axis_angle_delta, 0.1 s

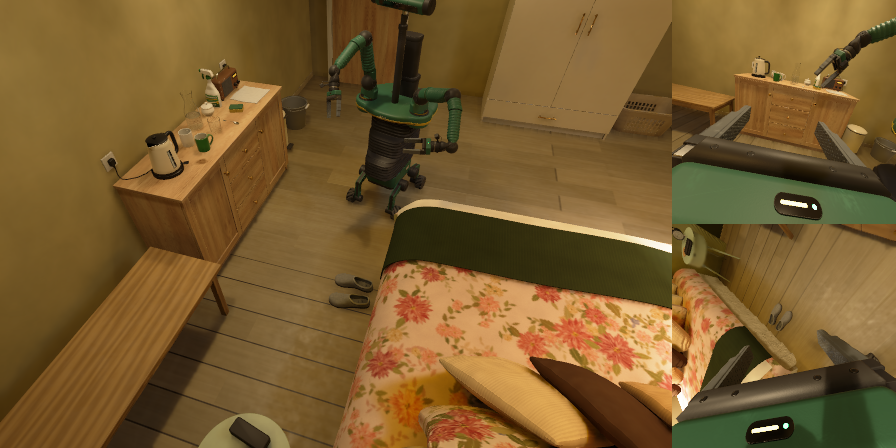R 538 -180 955, 50 29 -82, -34 -81 -49, 110. L 531 317 906, 38 -92 -7, -92 -38 -5, 110. Base. Camera 2371 1025 2209, -59 -38 -71, -54 84 -1

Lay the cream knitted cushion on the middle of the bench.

right position: 0.1 0.0 0.0
left position: 0.0 0.0 0.0
base: 5.1 -3.2 1.5
